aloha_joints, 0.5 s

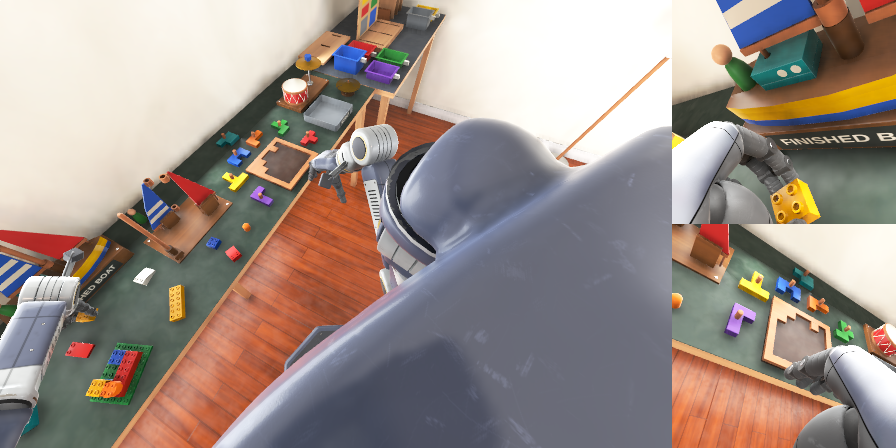R joints 86 11 -52 123 28 -96 -21, 379 -339 203, 0 0 -100, 100 0 0, 96, tips 15 -12 123, 21 106 124, 4 106 125, -13 107 122, -28 104 102. L joints 30 57 -83 48 19 -65 86, 643 321 52, 2 2 -100, -62 -78 -3, 25, tips 15 -27 124, 25 -67 125, 6 -67 125, -9 -40 59, -21 -40 54. Torso joints 630. Base. Camera 80 -49 725, 34 -37 -87, -73 -68 0
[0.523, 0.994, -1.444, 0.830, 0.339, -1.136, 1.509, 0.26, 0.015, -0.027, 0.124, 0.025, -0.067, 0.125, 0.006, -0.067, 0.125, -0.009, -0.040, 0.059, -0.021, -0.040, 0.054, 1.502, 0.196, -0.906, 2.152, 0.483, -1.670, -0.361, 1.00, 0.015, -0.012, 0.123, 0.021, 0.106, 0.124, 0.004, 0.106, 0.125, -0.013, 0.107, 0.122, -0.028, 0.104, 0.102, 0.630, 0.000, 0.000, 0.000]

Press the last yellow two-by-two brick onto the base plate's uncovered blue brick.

[1.008, 0.901, -1.677, 1.468, 0.234, -1.235, 1.391, 0.11, 0.020, -0.065, 0.107, 0.021, -0.046, 0.118, 0.005, -0.048, 0.116, -0.010, -0.041, 0.056, -0.021, -0.041, 0.051, 1.499, 0.202, -0.907, 2.151, 0.485, -1.671, -0.356, 1.00, 0.015, -0.012, 0.123, 0.021, 0.106, 0.124, 0.004, 0.106, 0.125, -0.013, 0.107, 0.122, -0.028, 0.104, 0.102, 0.630, 0.000, 0.000, 0.000]
